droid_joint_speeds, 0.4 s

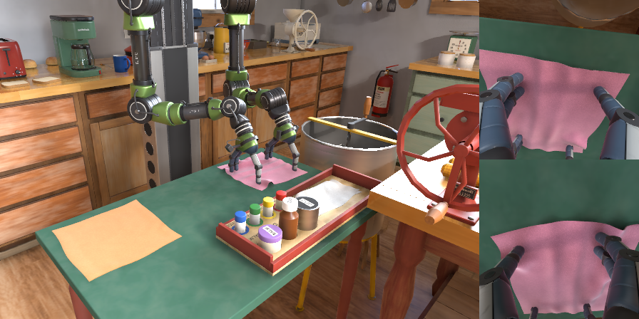R joints -28 -9 111 -21 -68 -147, 435 -72 18, 0 0 -100, -100 5 0, 109, tips 0 -64 146, 12 63 147, -12 62 147. L joints -21 -6 109 -13 -69 -158, 457 98 22, -6 0 -100, 100 0 -6, 109, tips 0 64 145, 12 -62 147, -12 -62 147. Torso joints 601. Base. Camera 1218 -894 582, -64 65 -41, 70 71 2

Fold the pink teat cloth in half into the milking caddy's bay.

[0.01, 0.00, 0.04, 0.02, -0.02, -0.01, 0.38, 0.000, 0.039, 0.002, 0.000, -0.037, 0.000, 0.000, -0.039, 0.000, -0.02, 0.00, 0.03, -0.03, -0.01, 0.01, 0.41, 0.000, -0.040, 0.001, 0.000, 0.044, -0.001, 0.000, 0.041, 0.002, 0.000, 0.000, 0.000, 0.000]
